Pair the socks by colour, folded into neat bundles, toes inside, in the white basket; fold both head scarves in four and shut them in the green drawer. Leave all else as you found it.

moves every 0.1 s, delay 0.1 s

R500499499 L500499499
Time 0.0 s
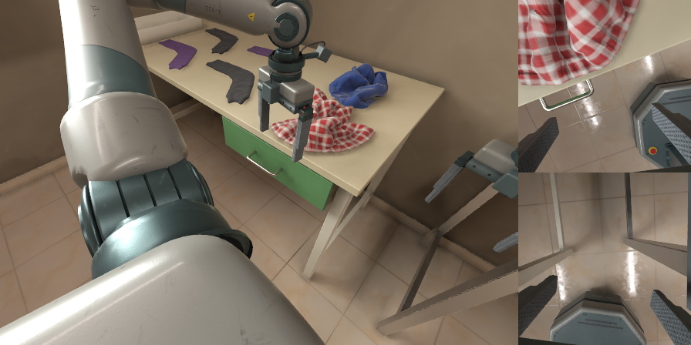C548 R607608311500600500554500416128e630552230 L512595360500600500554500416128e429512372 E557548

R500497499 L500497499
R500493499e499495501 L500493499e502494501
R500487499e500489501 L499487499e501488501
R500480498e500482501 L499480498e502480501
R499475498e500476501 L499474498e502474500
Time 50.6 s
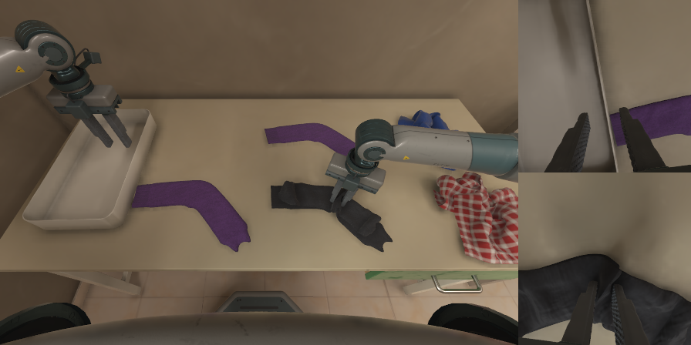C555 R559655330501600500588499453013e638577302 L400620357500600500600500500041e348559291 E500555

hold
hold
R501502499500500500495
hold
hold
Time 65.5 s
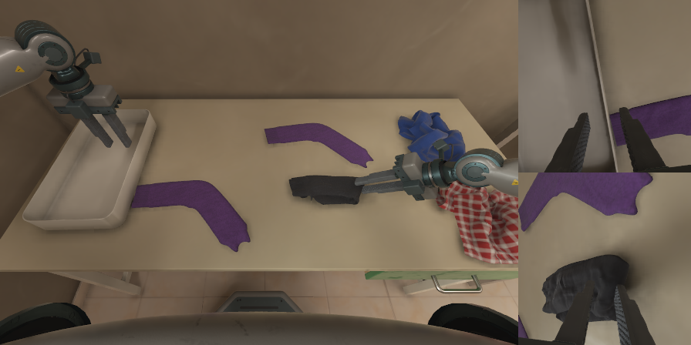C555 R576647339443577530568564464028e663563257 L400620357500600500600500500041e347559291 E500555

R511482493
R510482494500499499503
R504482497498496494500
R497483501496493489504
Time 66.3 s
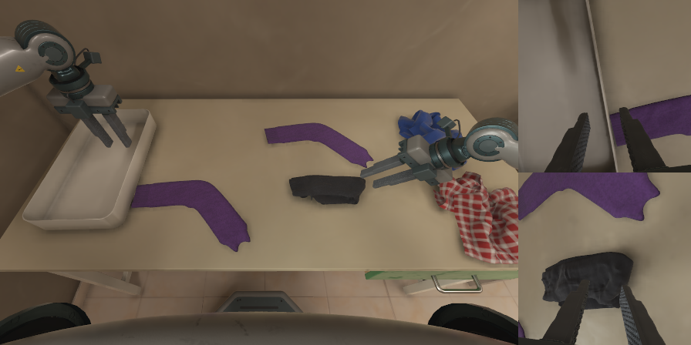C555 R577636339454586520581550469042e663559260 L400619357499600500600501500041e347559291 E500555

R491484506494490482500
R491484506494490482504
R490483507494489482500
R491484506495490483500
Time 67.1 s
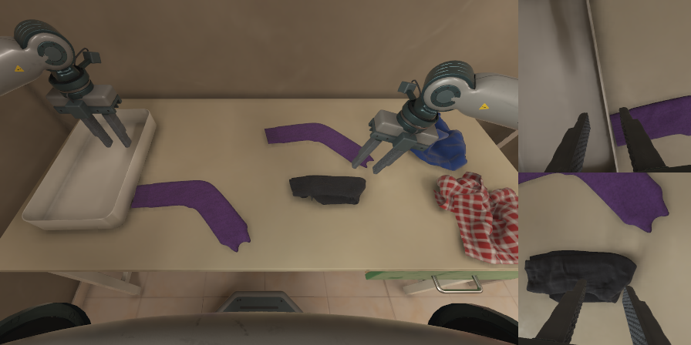C555 R573628342483599503597517482050e652558288 L400619357500600500600500500041e347558290 E500555

hold
hold
L500510504500500500496
L501521508500499500493
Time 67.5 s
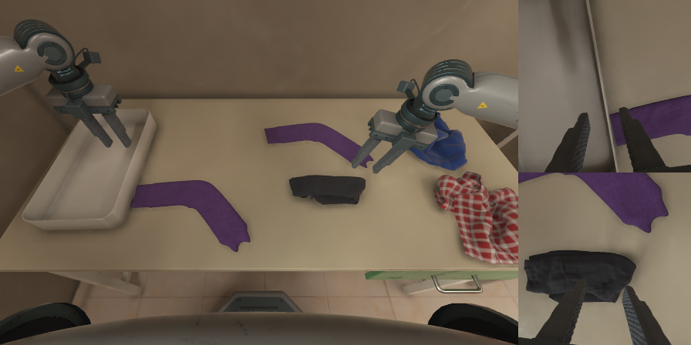C555 R573628343484599503597517482050e651558289 L400619357500600500600500500041e347558290 E500555

L501530511
L501532511500498499496
L501531508
L501529505500499500497
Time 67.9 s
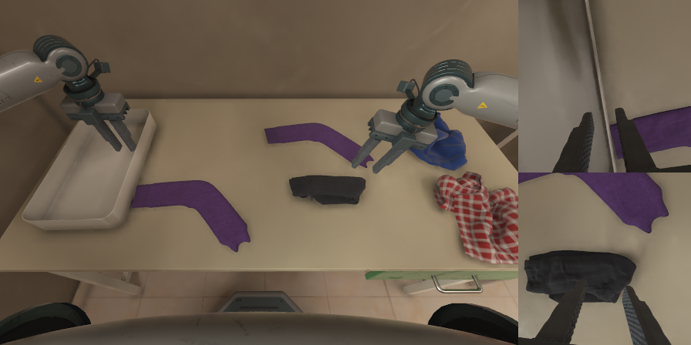C555 R572628343483599503597517482050e651558289 L400629361500600500600500502030e349562292 E500555

L500528502500500500500
L500527500500500500497
L500527500
L500525500
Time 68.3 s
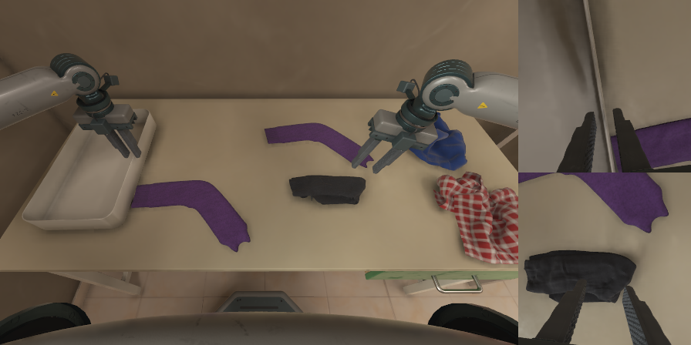C555 R572628343483599503597517482050e651558289 L400638362500600499600500502024e350566293 E500555

L500518500
L500509500501500500500
hold
hold
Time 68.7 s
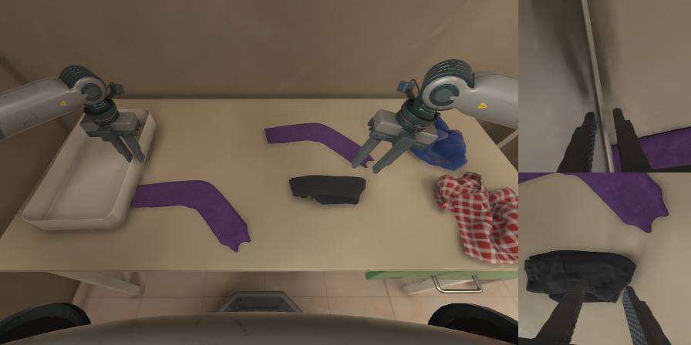C555 R573628343483599503597517482050e651558289 L400644362500600499600500502024e351569293 E500555

hold
hold
L500499499500500500497
hold
L500499499500500500497
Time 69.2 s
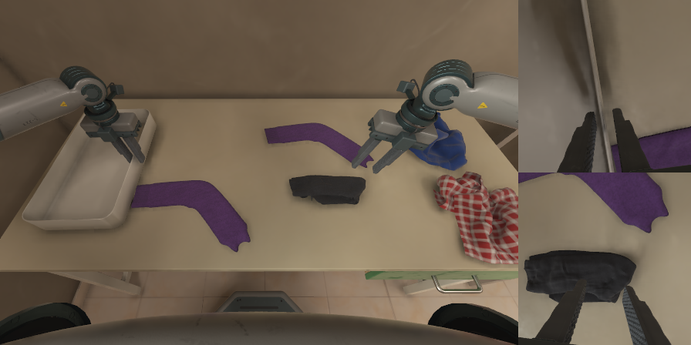C555 R573628343483599503597517482050e651558289 L400644362500600500600500502021e350569293 E500555

hold
hold
hold
L500499499500500500497
hold
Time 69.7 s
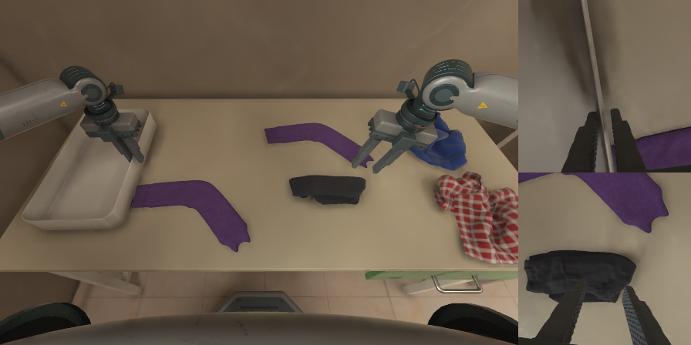C555 R572628343483599503597517482050e651558289 L400644362500600500600500502018e350569293 E500555

L500499499500500500497
hold
L500499499500500500497
hold
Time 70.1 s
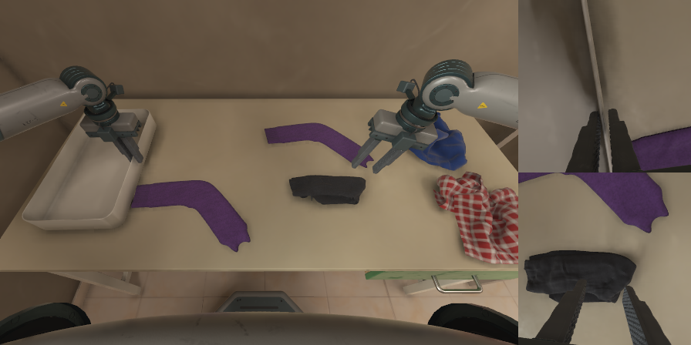C555 R572628343483599503597517482050e651558289 L400644362500600500600500502012e350569293 E500555

L500499499500500500497
hold
L500499499500500500497
hold
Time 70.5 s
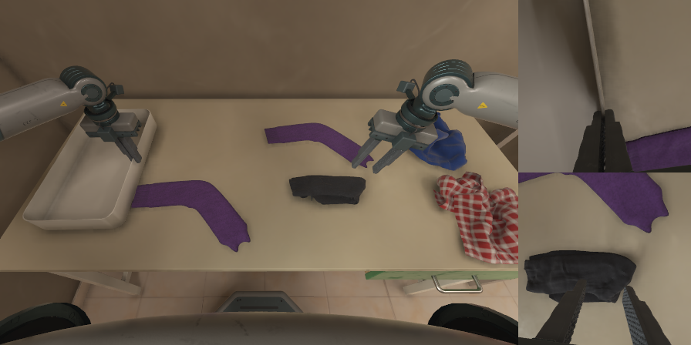C555 R572628343483599503597517482050e651558289 L400644362500600499600500502003e351569293 E500555

hold
L500499499500500500507
hold
hold
hold
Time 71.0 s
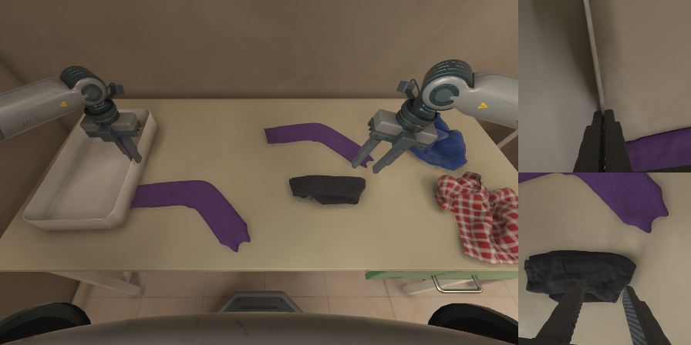C555 R572628343483599503597517482050e651558289 L400644362500600499600500502003e350569293 E500555

hold
L498499497
L495499494501501500500
L493499492
L492499491
L492499491500501500500
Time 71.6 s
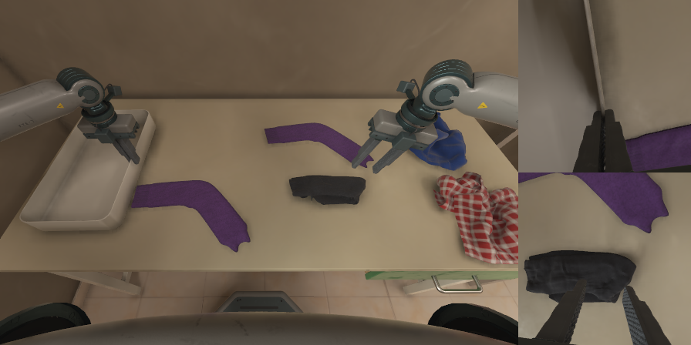C555 R572628343483599503597517482050e651558289 L399644361500600500600500501003e349568292 E500555

L492499492
L491499492
L491499492
L491499491500500500500
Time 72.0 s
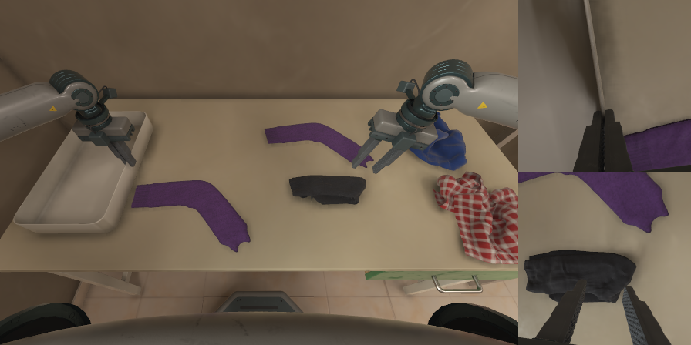C555 R572628343483599503597517482050e651558289 L396644358500600500600500500003e348568289 E500555

L492499491
L492499491500501500500
L492499492
L494499494
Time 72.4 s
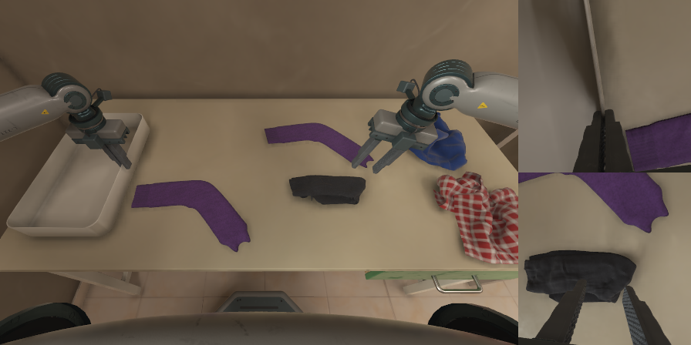C555 R573628343483599503597517482050e651558289 L394644356500600500600500500003e346567286 E500555

hold
hold
hold
R502499501 L500498499500500500510
R503498502 L500498499500500500519
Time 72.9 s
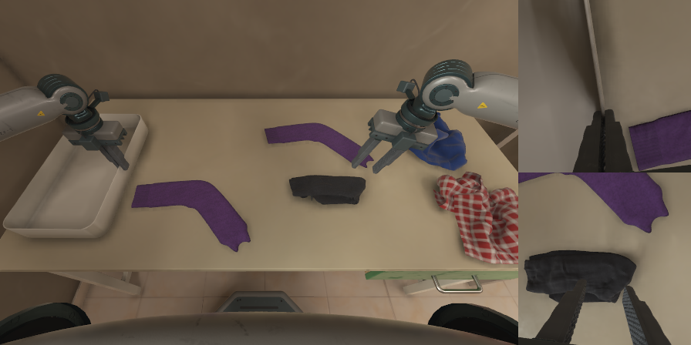C555 R573628343483599503597517482050e651558289 L392644355500600500600500499003e345567284 E500555

R504498504 L500497499
R505497506 L500495499500499500504
R508497509500501499500 L501486499
R511496512500503498500 L502475499500500500504
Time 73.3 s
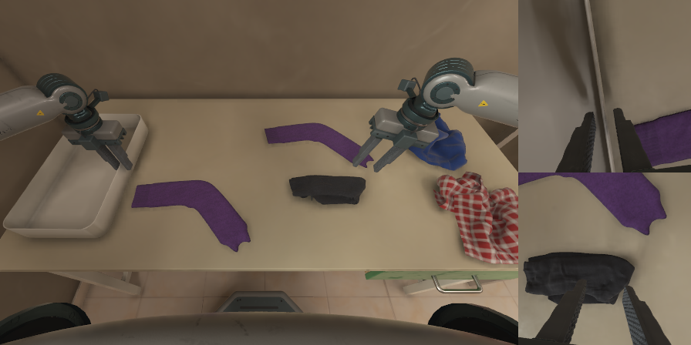C555 R574628344483599503597517482050e651558289 L392643355500600500600500499026e345567284 E500555

R513495514499505496500 L502467499500500500500
R515494516499506496500 L505465499500500500505
R518494519499508496500 L516470497e504489510
R520494522499510496500 L529476495500500500505
